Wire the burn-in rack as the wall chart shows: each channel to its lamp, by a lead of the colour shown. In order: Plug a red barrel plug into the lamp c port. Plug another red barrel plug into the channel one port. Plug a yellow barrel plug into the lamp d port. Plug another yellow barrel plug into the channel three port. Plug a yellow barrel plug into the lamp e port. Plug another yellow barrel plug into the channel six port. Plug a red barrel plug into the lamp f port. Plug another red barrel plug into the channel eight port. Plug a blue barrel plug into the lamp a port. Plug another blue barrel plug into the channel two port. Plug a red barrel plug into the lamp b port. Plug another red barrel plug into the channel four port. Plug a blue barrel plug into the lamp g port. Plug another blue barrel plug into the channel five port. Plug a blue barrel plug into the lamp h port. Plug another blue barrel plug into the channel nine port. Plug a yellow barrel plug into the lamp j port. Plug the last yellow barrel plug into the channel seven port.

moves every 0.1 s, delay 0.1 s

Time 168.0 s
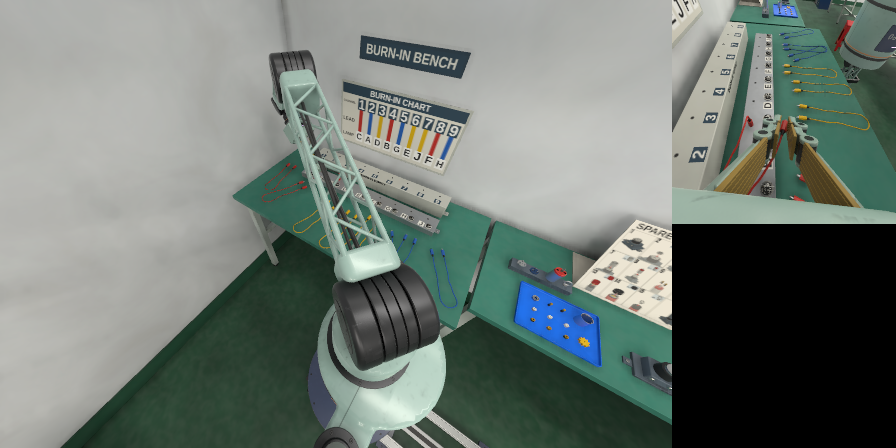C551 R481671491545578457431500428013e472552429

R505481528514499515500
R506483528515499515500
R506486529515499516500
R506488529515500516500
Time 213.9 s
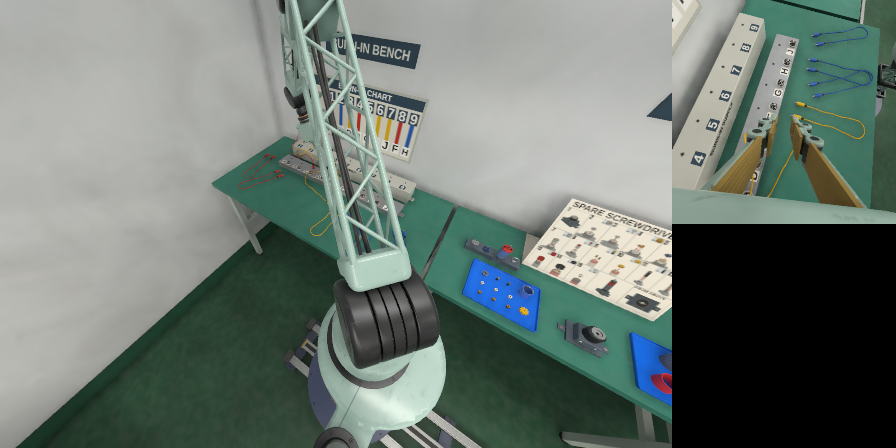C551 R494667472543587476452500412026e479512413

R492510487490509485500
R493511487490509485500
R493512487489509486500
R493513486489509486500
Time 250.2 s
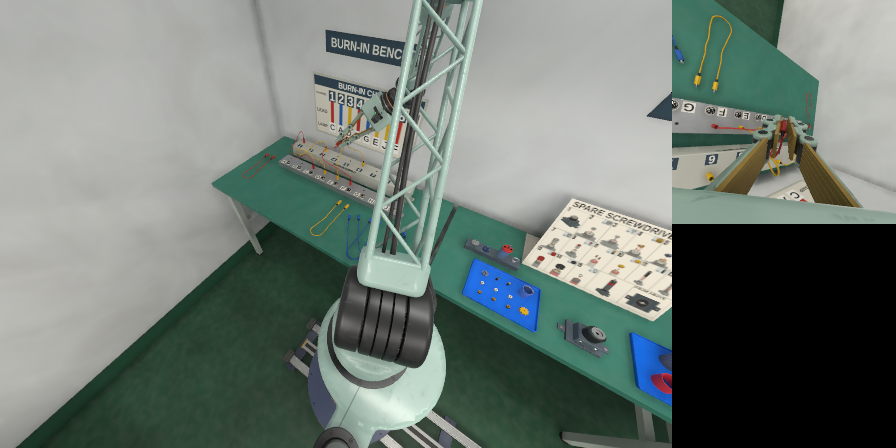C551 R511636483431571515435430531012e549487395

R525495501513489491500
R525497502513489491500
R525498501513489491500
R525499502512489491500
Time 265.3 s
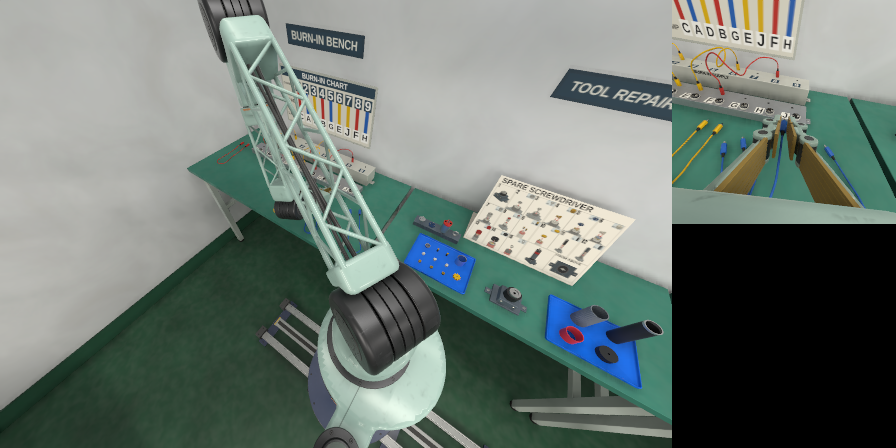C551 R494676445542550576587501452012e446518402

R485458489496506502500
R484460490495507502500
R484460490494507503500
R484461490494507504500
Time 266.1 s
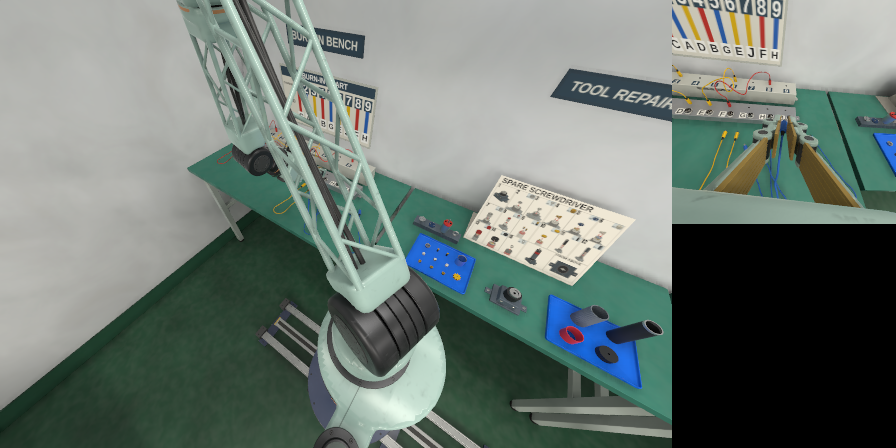C551 R481641437550565557575500434012e458472363

R482459496492510507500
R483462498493510507500
R484467500494509507500
R485471501495508506500
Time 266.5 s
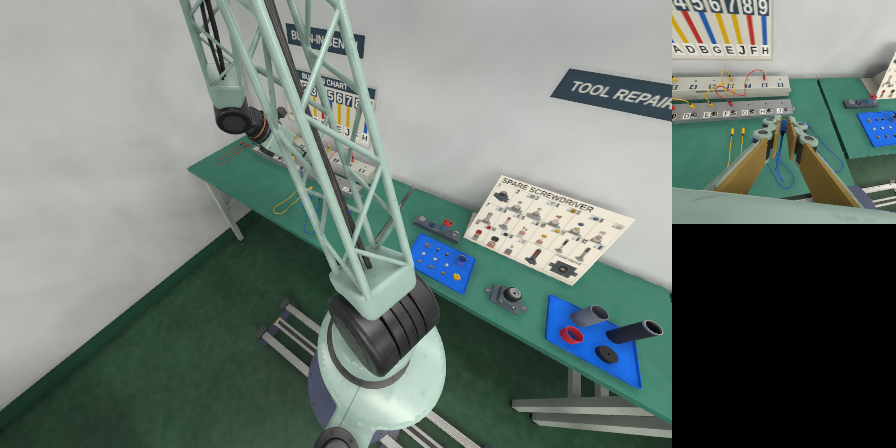C551 R473624435549576543565500424012e468460349

R487474503495507505500
R488477504496506505500
R488479505496506505500
R488480506497506505500
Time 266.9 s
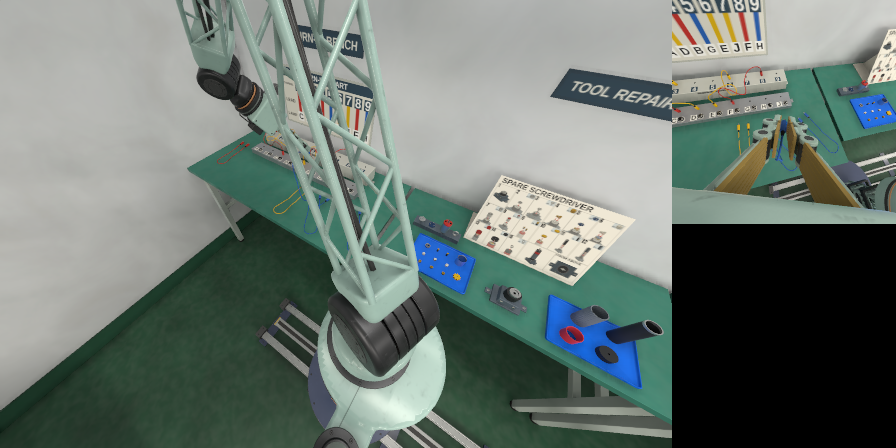C551 R468613436547582533558500418012e474456344

R488481508497506504500
R488482510497505504500
R488483512497505505500
R489484513498506505500
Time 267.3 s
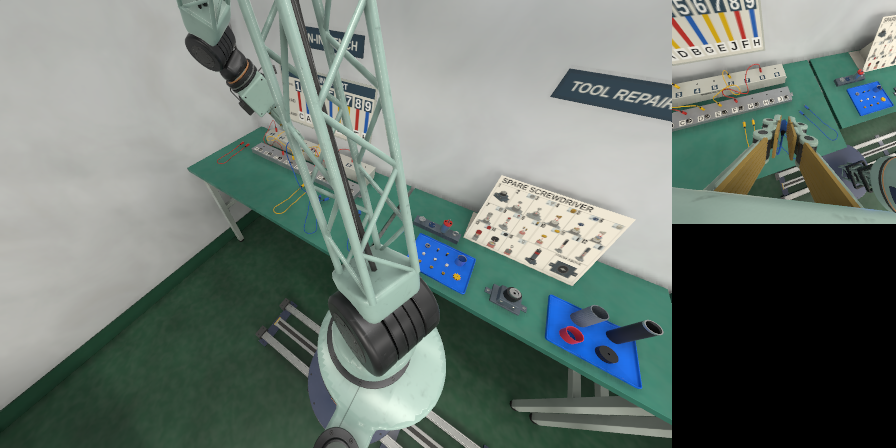C551 R462605440543586525551500414012e476455345

R489485515498506505500
R489486516498505505500
R493487518498505505500
R496487519498505505500
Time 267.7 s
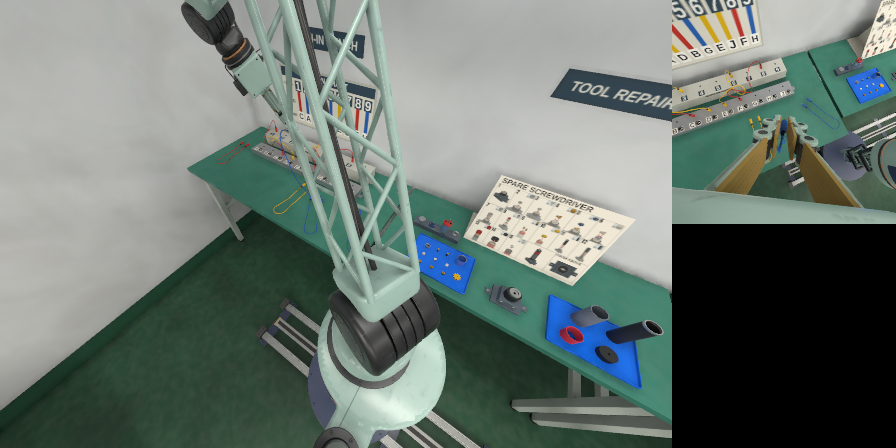C551 R458599447539590518543500410012e477456348

R498490515498504504500
R500493510499503503500
hold
R500499501
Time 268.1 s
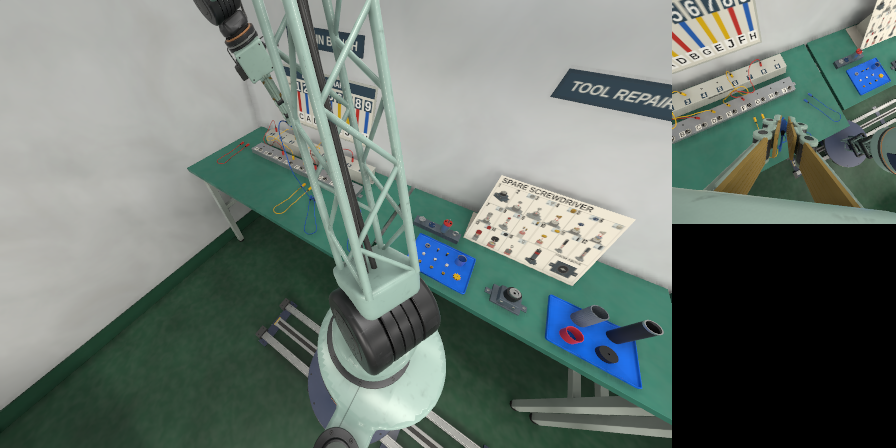C551 R457595452535593514539499408012e478458351

hold
hold
B501500500
B504500500
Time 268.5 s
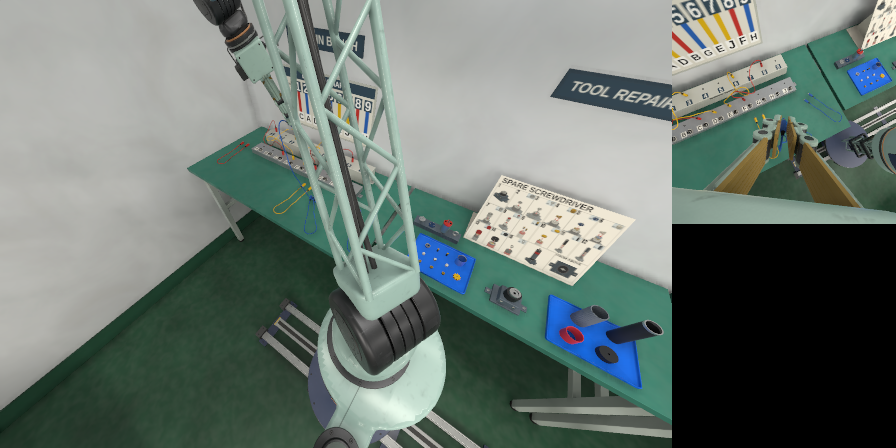C551 R457595452535592515539500408012e478457351

B511500500
B520500500
B529500500
B538500500
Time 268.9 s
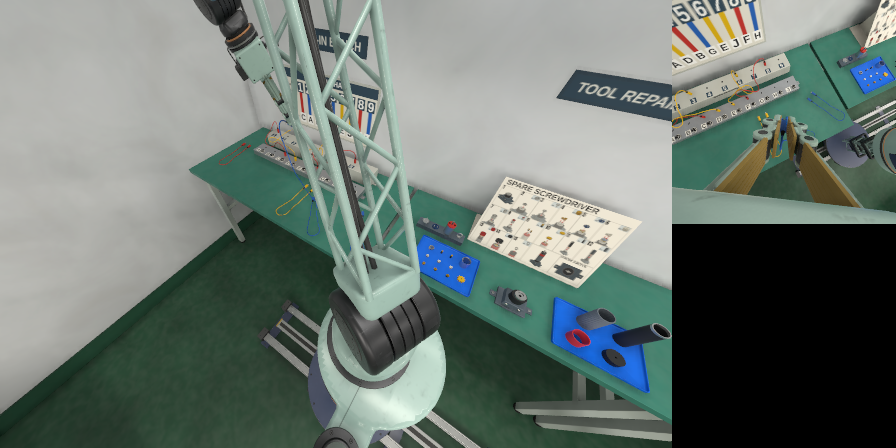C551 R457595452535592515539501408012e478457351

B546500500
B553500500
B557500500
B561500499
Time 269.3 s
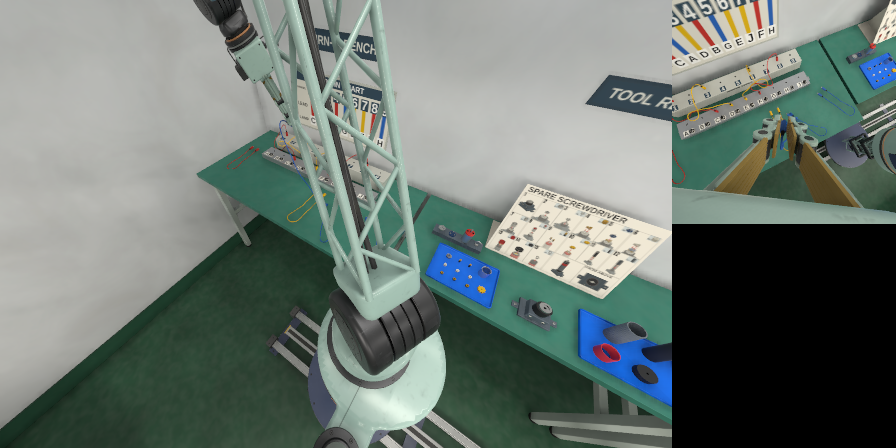C551 R458595452535592515539500408012e481457349

B563500499
B564500500
B564500500
B562500500
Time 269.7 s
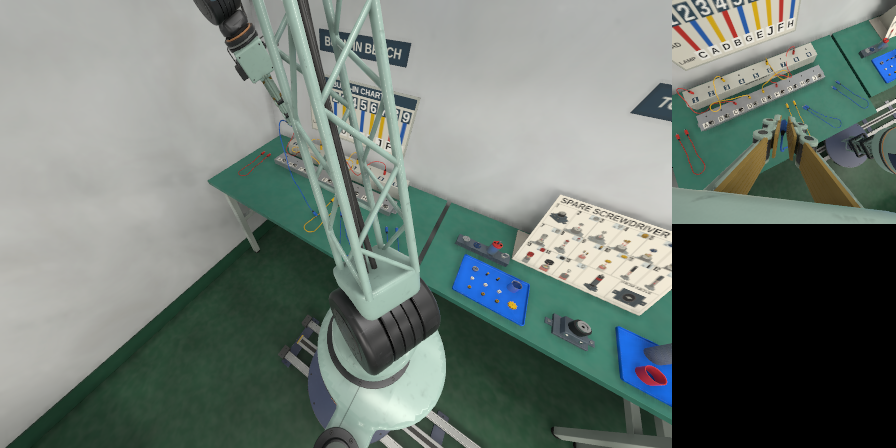C551 R457595452535592515539500408012e478457351

B558500500
B554500500
B548500500
B541500500
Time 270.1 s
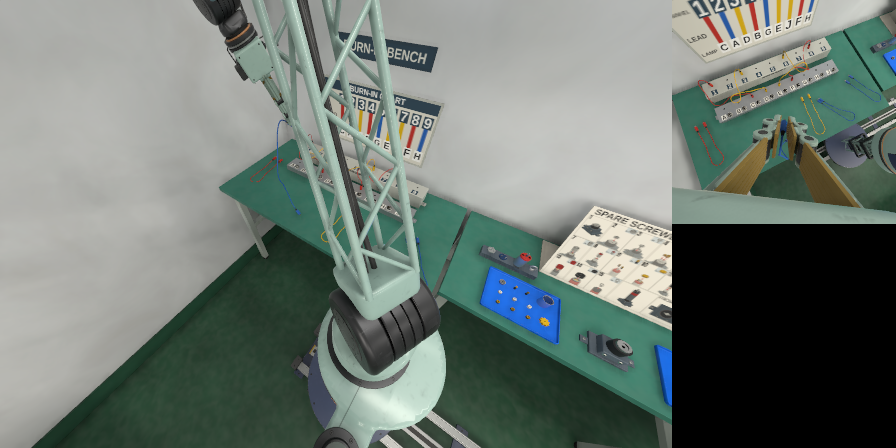C551 R458595452536592515539500408012e480457350

B532500500
B524500500
B515500500
hold
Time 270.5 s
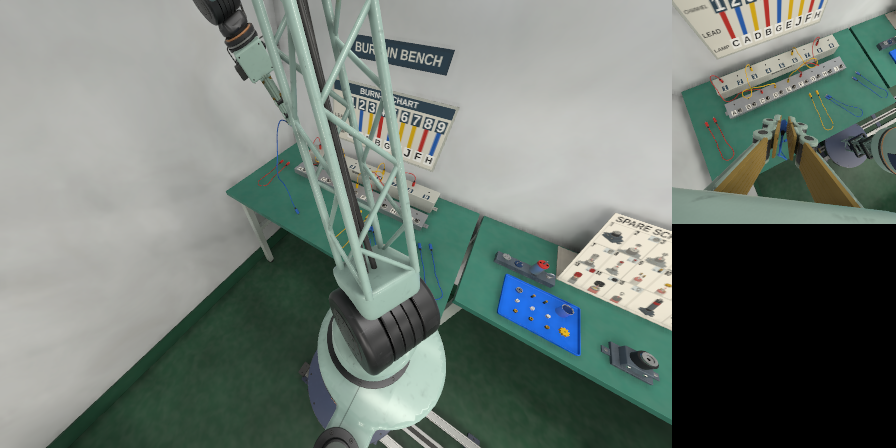C551 R458595452536592515539500408012e478458351

hold
R501499500 B500500500
R503498505500501502500
R508497510498503502500
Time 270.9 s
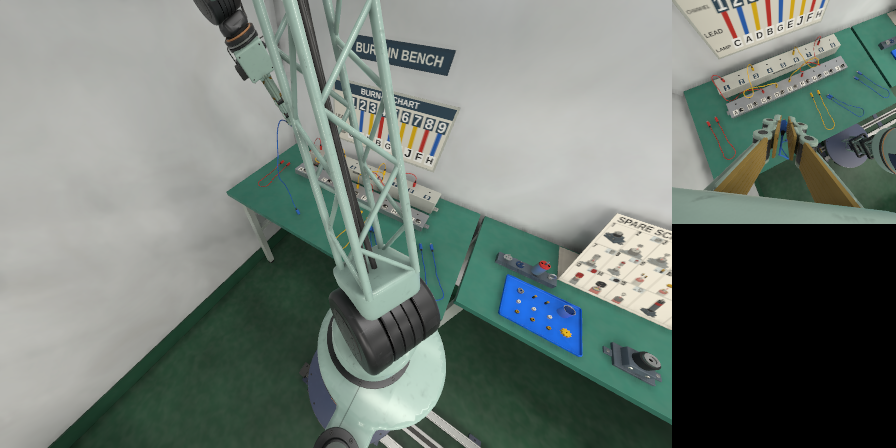C551 R458595453535593515538501408012e479457351

R519497514497505505500
R527499518497507507500
R535501518498509509500
R539507517498510510500
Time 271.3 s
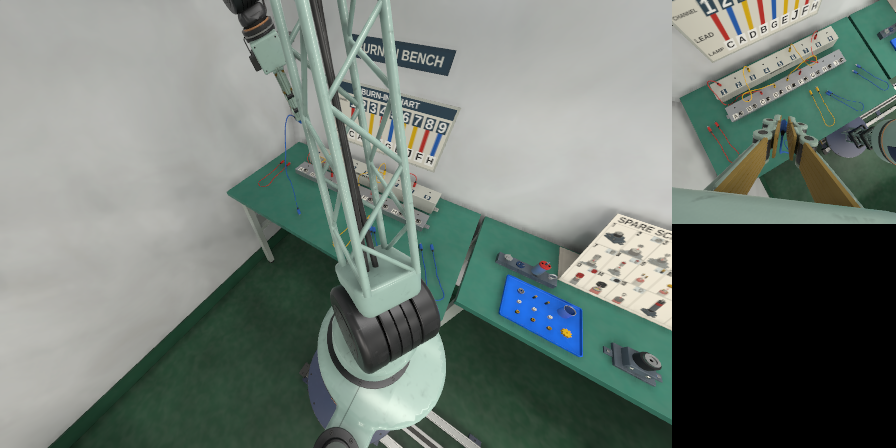C551 R469595459527596507529499404012e487459357

R539517518498511511500
R532528521498511511500
R517539521499512511500
R502545518500513512500
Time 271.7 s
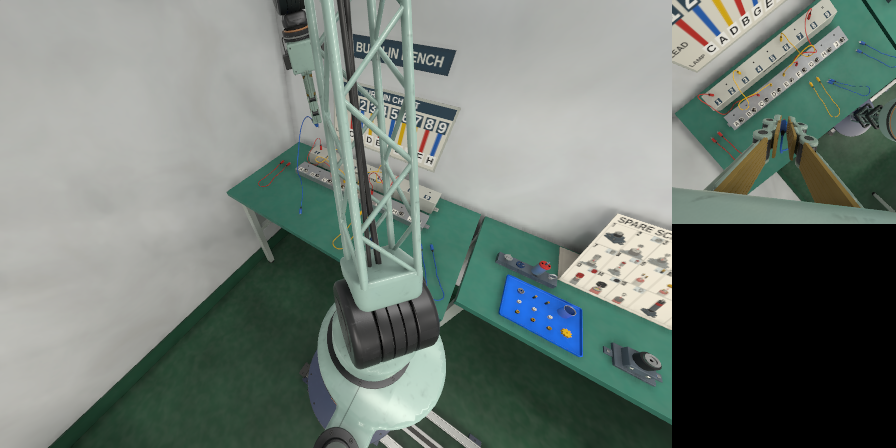C551 R482609469509600499509498400012e497463369

R490545515501512513500
R483544514502512513500
R480543515503513514500
R480543518503513514500
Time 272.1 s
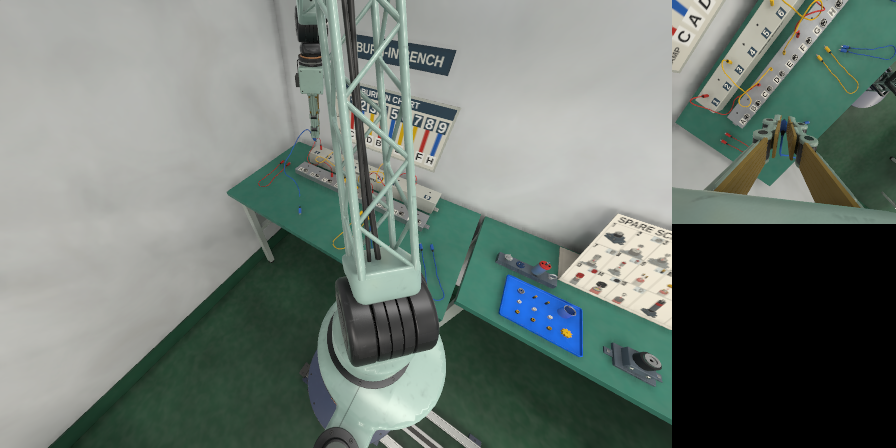C551 R476626475493600499492498400012e500472382

R482540523504513515500
R482538528504512515500
R484534533505512514500
R485532538505512513500
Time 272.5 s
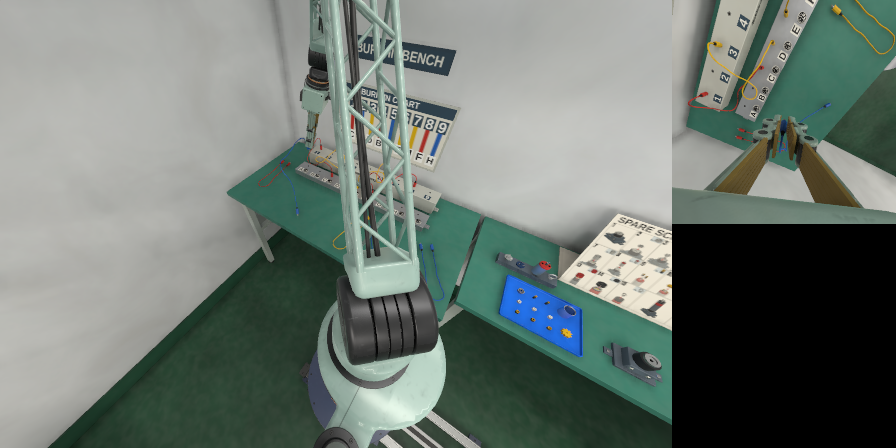C551 R469642487475597505474498403012e502483394

R486528541505510511500
R488526544506509510500
R489526545506508509500
R490528544506507507500
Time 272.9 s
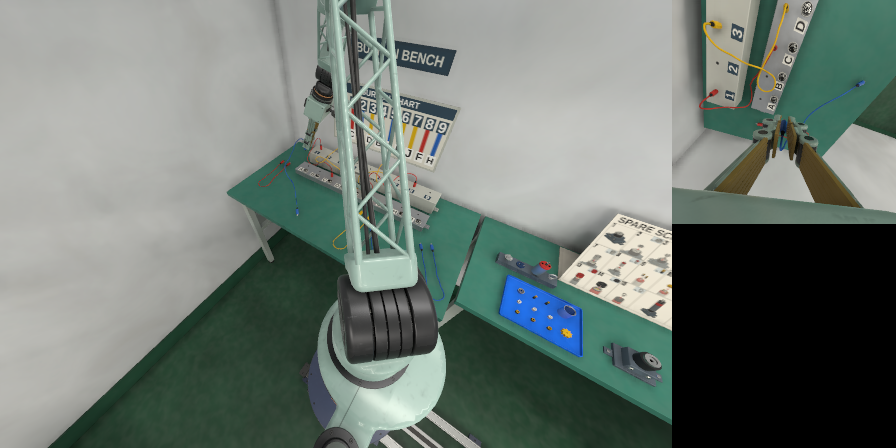C551 R464654506464592513462498408012e504497408

R491532540505506506500
R494537534504505504500
R499543525504503503500
R502547516504502502500
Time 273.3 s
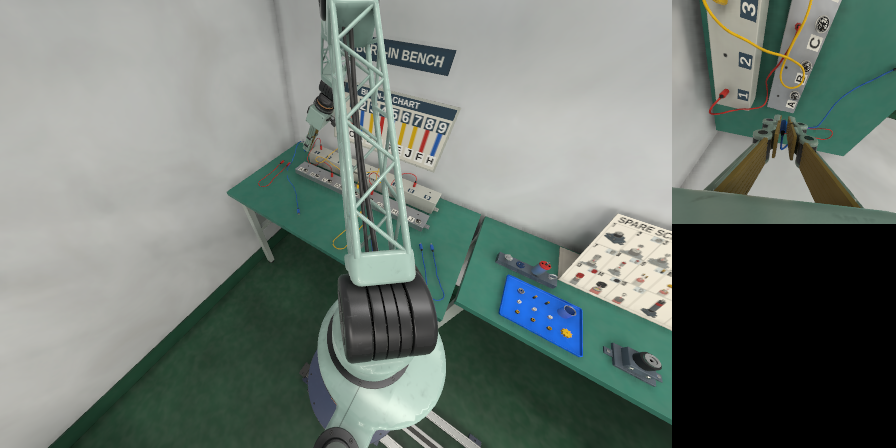C551 R463673521459590518456498410012e505514419

R503543508
R501535503
R499526500
R499520499
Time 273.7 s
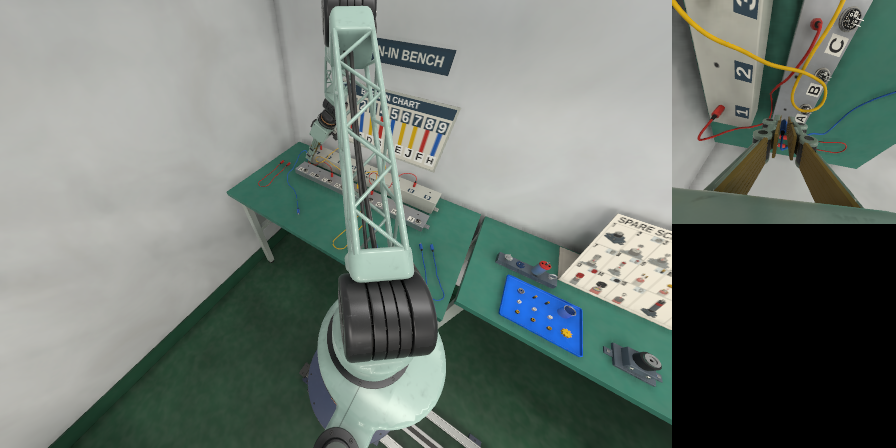C551 R464686523459589520455499411012e506525425

R499512499
R499507499500500500500
hold
hold
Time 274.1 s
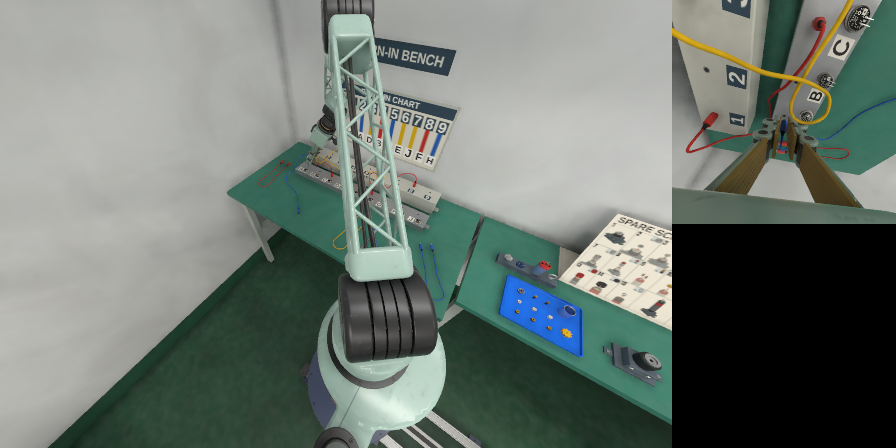C551 R463690523459589520455500411012e505527426

hold
hold
hold
R500503500502500500500
R500505500503500501500
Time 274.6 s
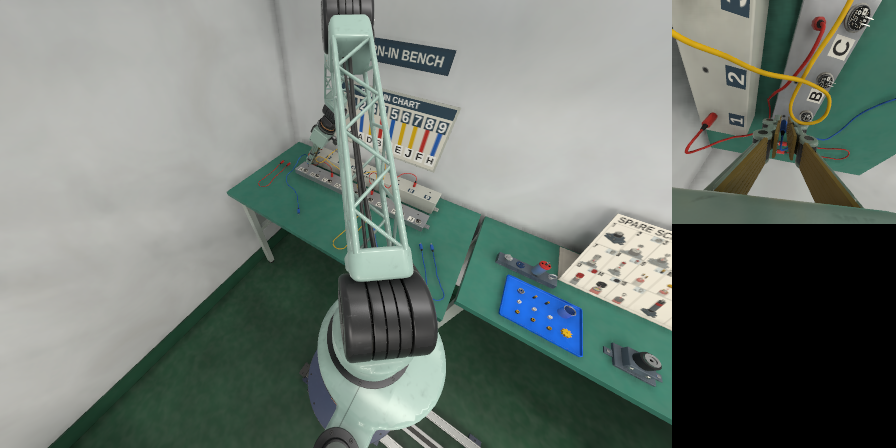C551 R463690523459589521455500411012e505527427

R500506500
R501505501501500500500
R500506500
R500507500
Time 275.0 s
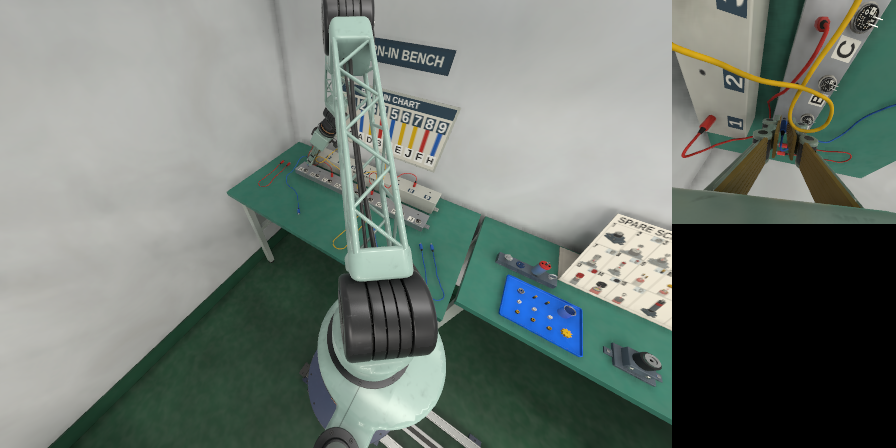C551 R463693523458588523455502411012e506529427

R500509500
R500512500
R500512500
hold
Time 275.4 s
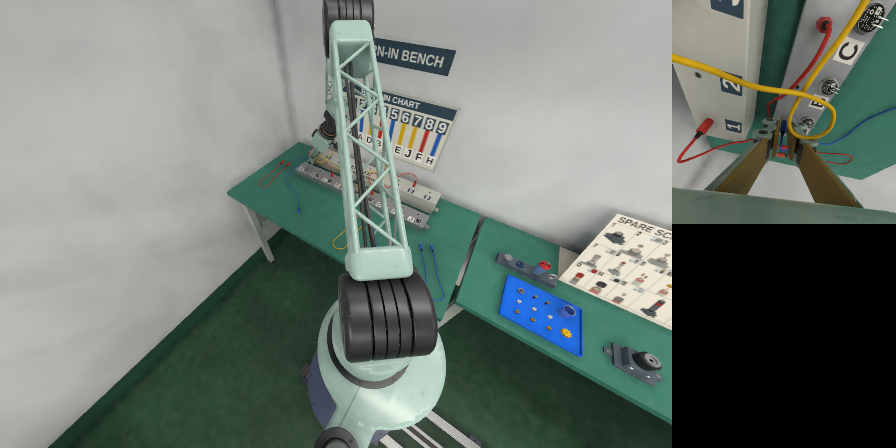C551 R463695523457587523455502410012e506531428

R500504500
R500500500
hold
R500500500
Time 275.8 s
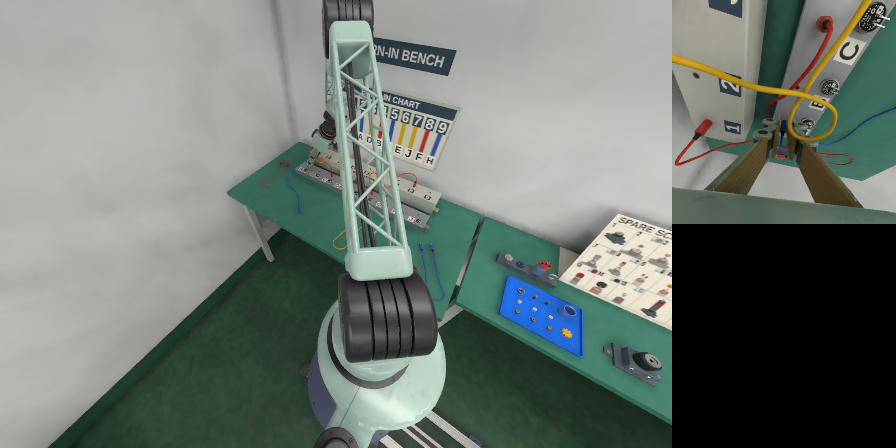C551 R463695523458588523455502411012e505530428

hold
hold
R500500500500500500513
hold
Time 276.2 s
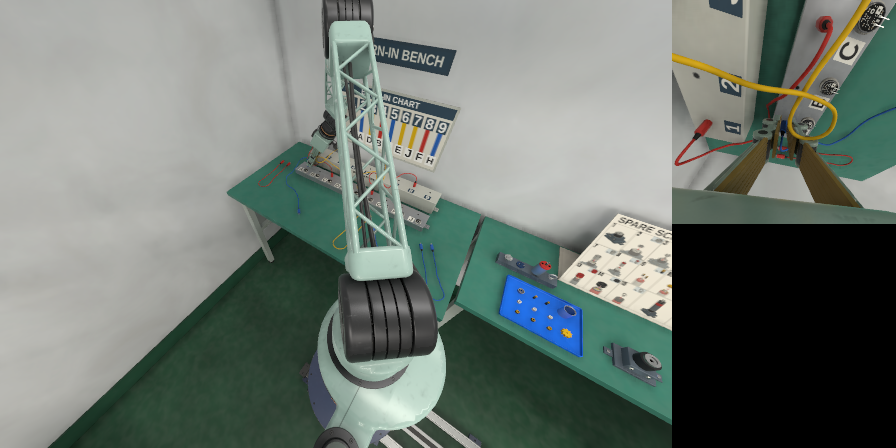C551 R463695523458588523455502410013e506530428

hold
R500499500
R501493499
R502483499
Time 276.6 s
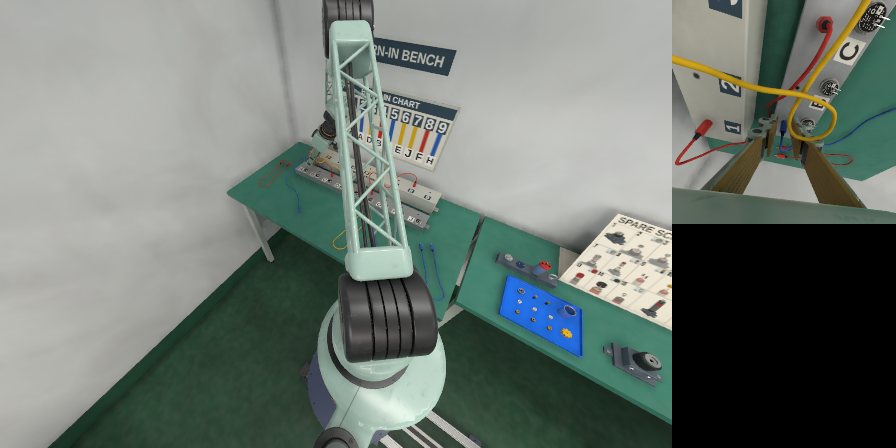C551 R464694523458588523455502411026e506529427

R503469497
R505457496499501499500
R505449496498502497500
R504448495496503494500
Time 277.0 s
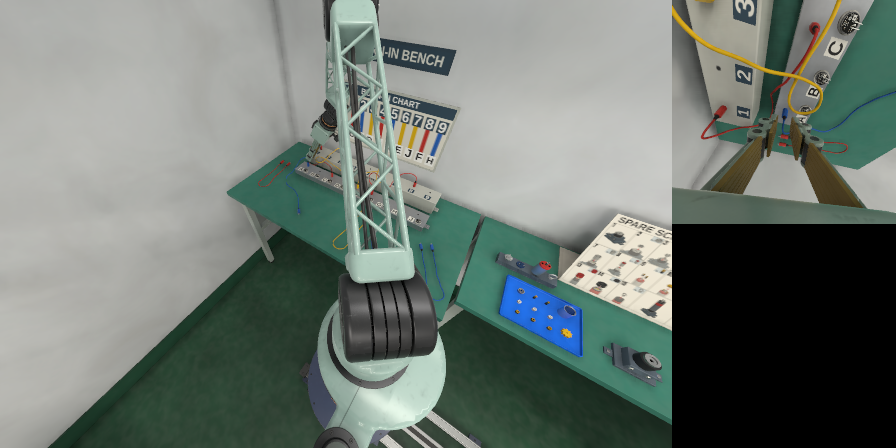C551 R465677521460588524453503412026e507516421

R501453495494504492500
R499459495493506490500
R499464495492507489500
R498466493491508488500
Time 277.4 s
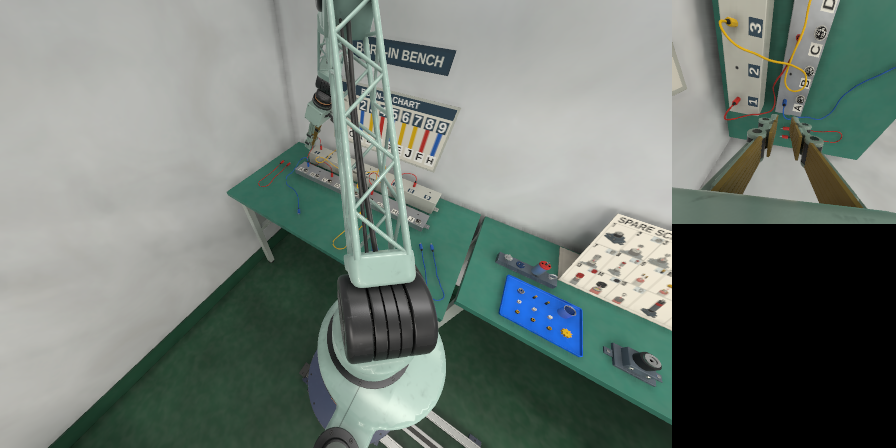C551 R466658519472594519446502416026e501504412

R497470489490509487500
R495475484490509486500
R494483480489510486500
R493492476488510486500
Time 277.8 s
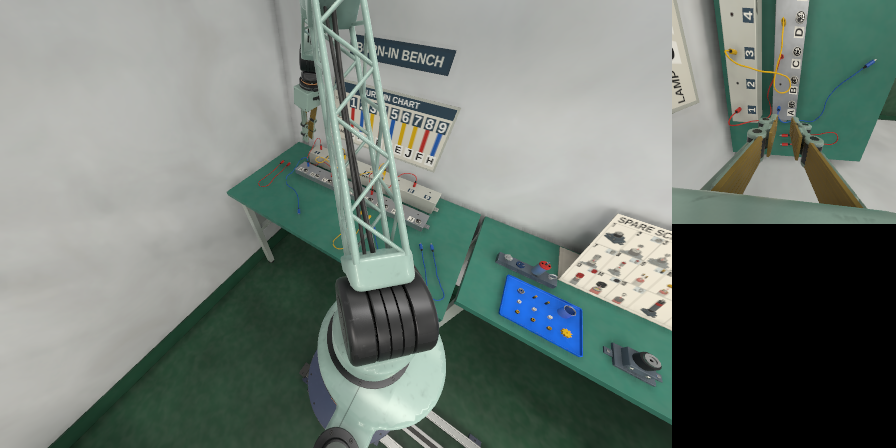C551 R464647512491599508435501424026e492500408

R493500473488510486500
R492506472487510487500
R491508473487509488500
R492510474486509488500
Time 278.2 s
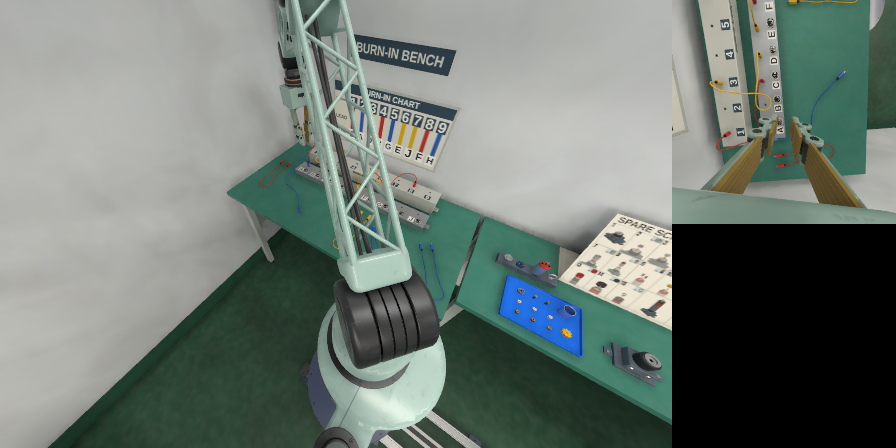C551 R460648499510599489424501435026e482506409

R492510473485510489500
R494512474485510490500
R494513474485510490500
R494513474485510491500
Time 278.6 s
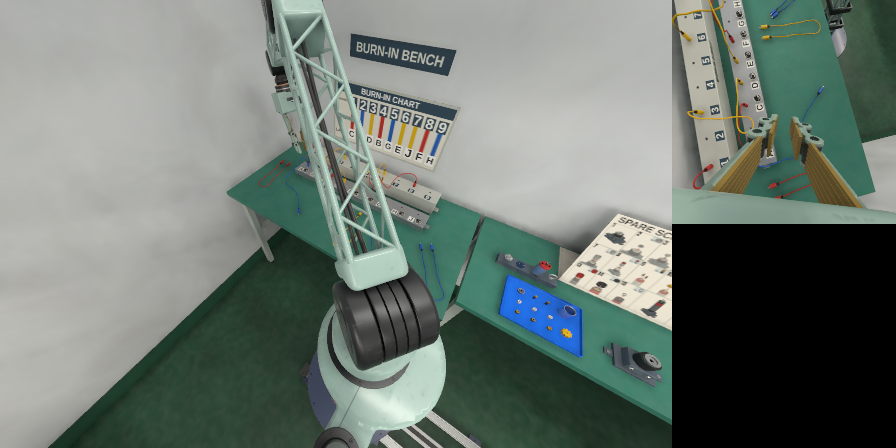C551 R457652489520594471416501446026e474518415

R495514474484510491500
R496515474483510492500
R495515474483510493500
R497515473483510494500
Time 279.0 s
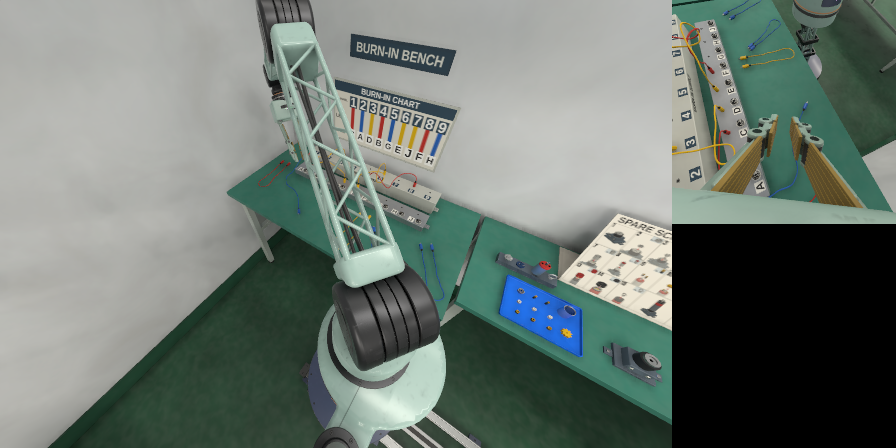C551 R455657478524583449409500459026e470534422

R497515473483510494500
R497517473483511494500
R498519472482511495500
R499520469482510496500
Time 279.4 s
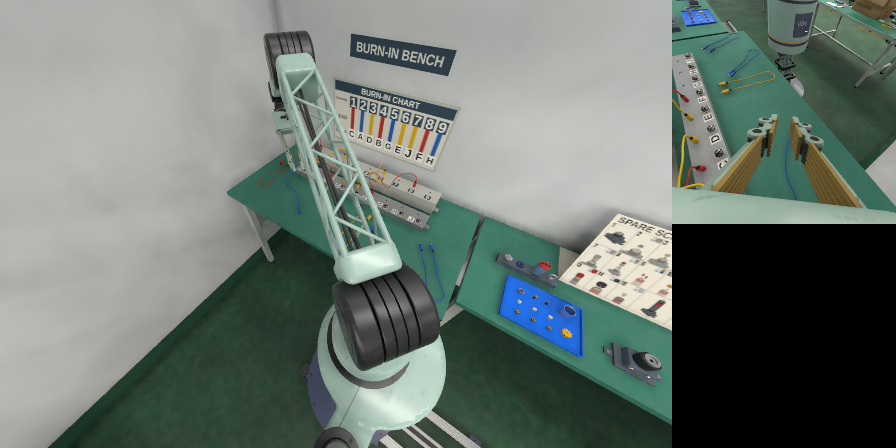C551 R454664467521567429404501473026e469551428

R498523465483510497500
R497528459484510498500
R497535461487508498500
R497542469492505499500
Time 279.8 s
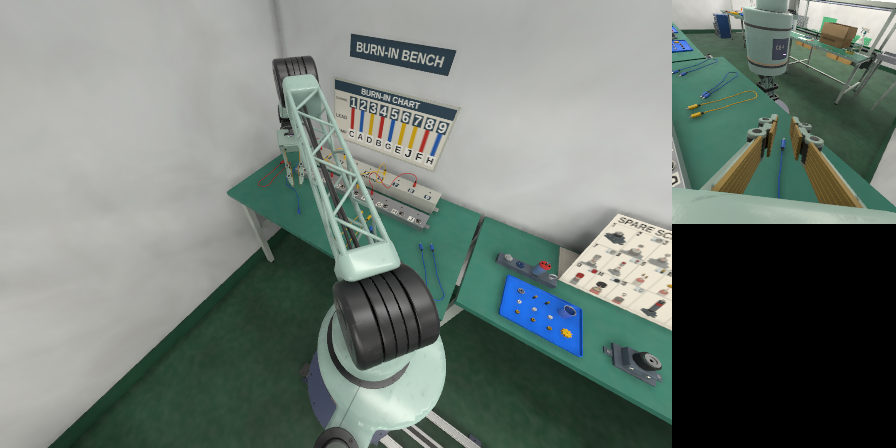C551 R453676451513550414401500485026e470564432

R498542480496503500500
R499536491
R500526498
R500516500
